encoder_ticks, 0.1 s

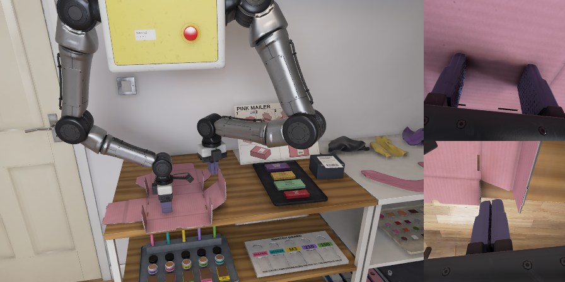R joints -22 25 -50 120 -3 -87 31, 123 -109 166, 2 -1 -100, 39 -92 2, 1. L joints 10 23 -89 85 12 -63 2, 138 76 15, 0 0 -100, -99 -13 0, 63. Torso joints 738. Base. Camera -875 -98 677, 93 -1 -37, -2 -100 -3
1802,2333,1481,3415,2013,1055,2403,1,2164,2304,1030,3012,2182,1336,2068,63,738,0,0,2048

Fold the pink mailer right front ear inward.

1794,2358,1429,3419,1979,1071,2356,0,2163,2300,1031,2994,2181,1350,2067,64,738,0,0,2048
